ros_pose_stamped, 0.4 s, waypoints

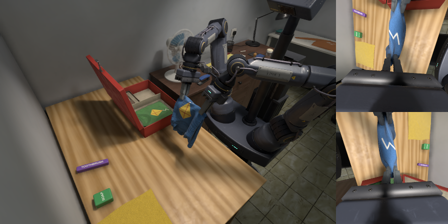R 417 -149 306, 37 20 -91, 93 -3 37, 8. L 416 -25 306, 37 -20 -91, -93 -4 -37, 7. Base. Camera 887 339 802, -46 -59 -66, -80 60 2
right_pose: {position: {x: 0.4168, y: -0.1494, z: 0.3062}, orientation: {x: 0.688, y: 0.693, z: 0.206, w: 0.060}}
right_gripper: {position: 0.0075}
left_pose: {position: {x: 0.4162, y: -0.0251, z: 0.3059}, orientation: {x: -0.690, y: 0.691, z: -0.204, w: 0.062}}
left_gripper: {position: 0.0071}
base: {forward: 0.0000, left: 0.0000, turn_left: 0.000}

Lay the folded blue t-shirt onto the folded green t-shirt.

right_pose: {position: {x: 0.4167, y: -0.1489, z: 0.3065}, orientation: {x: 0.688, y: 0.692, z: 0.210, w: 0.061}}
right_gripper: {position: 0.0044}
left_pose: {position: {x: 0.4168, y: -0.0253, z: 0.3057}, orientation: {x: -0.690, y: 0.690, z: -0.209, w: 0.062}}
left_gripper: {position: 0.0044}
base: {forward: 0.0000, left: -0.0001, turn_left: 0.000}
